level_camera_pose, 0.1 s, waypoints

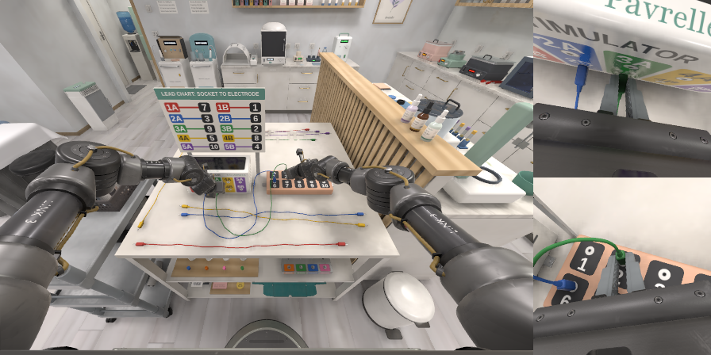R 108 626 672, -37 66 66, 87 0 50, 12. L -236 645 557, 0 84 54, 100 0 0, 12. Base. Head 0 45. Camera 694, 0 71 71, 100 0 0
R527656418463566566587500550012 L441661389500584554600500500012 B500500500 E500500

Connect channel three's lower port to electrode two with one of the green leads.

R527656418463567564586500551000 L441661389499583555600500501000 E501500
